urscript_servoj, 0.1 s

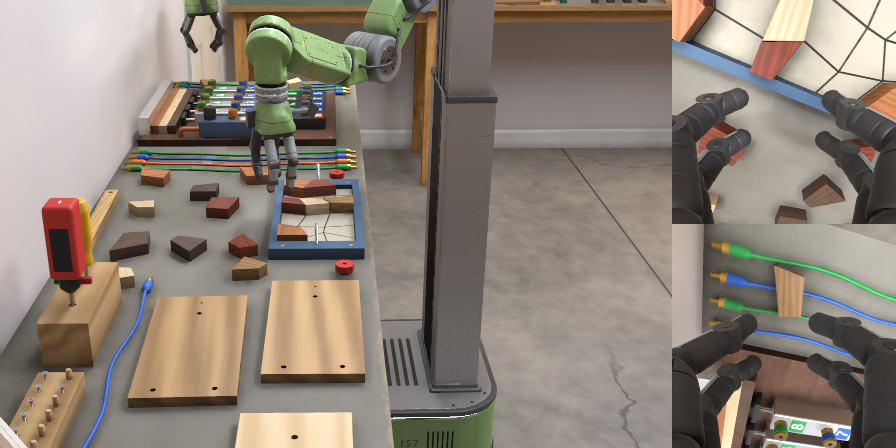R joints 34 24 49 26 137 123 -91, 535 -508 129, 0 0 -100, -97 -25 0, 38, tips 19 -27 147, 18 27 146, -18 27 146, -18 -27 146. L joints 50 -27 59 80 58 -145 -61, 300 455 91, 0 0 -100, -36 93 0, 55, tips 19 36 147, 18 -35 147, -18 -35 147, -18 35 146. Torso joints 801. Base. Camera 222 2034 679, -2 -92 -40, -100 2 0
servoj([0.5981, 0.4255, 0.8517, 0.4526, 2.3996, 2.1417, -1.5921]) # right
rq_move(178) # right
set_thumb([0.019, -0.027, 0.147]) # right
set_index([0.018, 0.027, 0.146]) # right
set_middle([-0.018, 0.027, 0.146]) # right
set_ring([-0.018, -0.027, 0.146]) # right
servoj([0.8689, -0.4767, 1.0269, 1.3986, 1.0131, -2.5375, -1.0624]) # left
rq_move(145) # left
set_thumb([0.019, 0.036, 0.147]) # left
set_index([0.018, -0.035, 0.147]) # left
set_middle([-0.018, -0.035, 0.147]) # left
set_ring([-0.018, 0.035, 0.146]) # left
set_torso([0.801])
set_base([0.000, 0.000, 0.0000])

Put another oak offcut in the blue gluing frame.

servoj([0.6000, 0.4253, 0.8404, 0.4560, 2.4070, 2.1292, -1.5868]) # right
rq_move(168) # right
set_thumb([0.019, -0.031, 0.147]) # right
set_index([0.018, 0.031, 0.146]) # right
set_middle([-0.018, 0.031, 0.146]) # right
set_ring([-0.018, -0.031, 0.146]) # right
servoj([0.8681, -0.4771, 1.0274, 1.3986, 1.0131, -2.5377, -1.0615]) # left
rq_move(143) # left
set_middle([-0.018, -0.036, 0.147]) # left
